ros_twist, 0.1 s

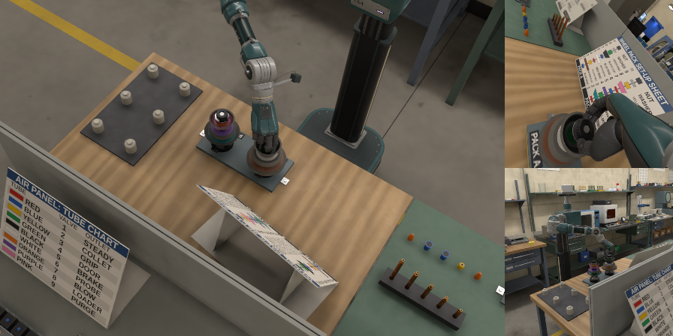R 615 -26 1029, 1 -1 -100, 72 69 0, 33, tips 15 23 125, 24 70 125, 6 71 125, -10 40 66, -22 39 60. Base. Camera 1509 445 2506, -45 -26 -85, -55 83 4

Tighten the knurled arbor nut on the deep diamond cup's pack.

twist: {linear: {x: 0.000, y: 0.000, z: 0.000}, angular: {x: 0.00, y: 0.00, z: 0.00}}
gripper: {position: 0.028}
thumb: {thumb_x: 0.001, thumb_y: -0.055, thumb_z: 0.001}
index: {index_x: 0.000, index_y: -0.015, index_z: 0.000}
middle: {middle_x: 0.000, middle_y: -0.009, middle_z: 0.000}
ring: {ring_x: 0.000, ring_y: 0.000, ring_z: 0.000}
little: {little_x: 0.000, little_y: 0.000, little_z: 0.000}
cmd_vel: {linear: {x: 0.000, y: 0.000}, angular: {z: 0.00}}
